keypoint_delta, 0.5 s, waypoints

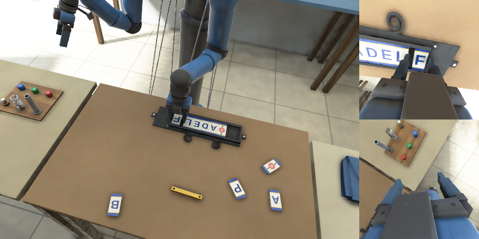R -469 628 890, -39 88 -27, -43 8 90, 94. L 38 812 623, 0 100 0, -97 0 25, 50. Base. Camera 843, 5 80 60, 100 -6 0

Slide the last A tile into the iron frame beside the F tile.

R500500500 L644490361496501499506501504 B500500500
